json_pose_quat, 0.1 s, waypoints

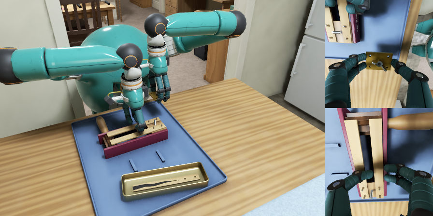R 466 -109 46, 0 0 -100, -100 4 0, 21, tips 0 -20 130, 12 18 131, -12 18 131. L 388 12 90, 1 -1 -100, -100 5 -1, 53, tips 0 36 146, 12 -35 146, -12 -35 146. Base. Camera 1054 -324 531, -73 39 -56, 48 88 -1
{"right": {"position": [0.466, -0.109, 0.046], "rotation": [0.001, -0.691, 0.722, 0.002], "gripper": 0.021, "thumb": [0.000, -0.020, 0.130], "index": [0.012, 0.018, 0.131], "middle": [-0.012, 0.018, 0.131]}, "left": {"position": [0.388, 0.012, 0.090], "rotation": [0.000, 0.688, -0.725, 0.005], "gripper": 0.053, "thumb": [0.000, 0.036, 0.146], "index": [0.012, -0.035, 0.146], "middle": [-0.012, -0.035, 0.146]}, "base": [0.000, 0.000, 0.000]}

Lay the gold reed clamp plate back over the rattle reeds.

{"right": {"rotation": [-0.003, -0.686, 0.727, 0.003], "gripper": 0.022, "thumb": [0.000, -0.021, 0.130], "middle": [-0.012, 0.018, 0.130]}, "left": {"position": [0.388, 0.011, 0.090], "gripper": 0.039, "thumb": [0.000, 0.024, 0.143], "index": [0.012, -0.026, 0.145], "middle": [-0.012, -0.027, 0.145]}, "base": [-0.001, 0.000, 0.000]}
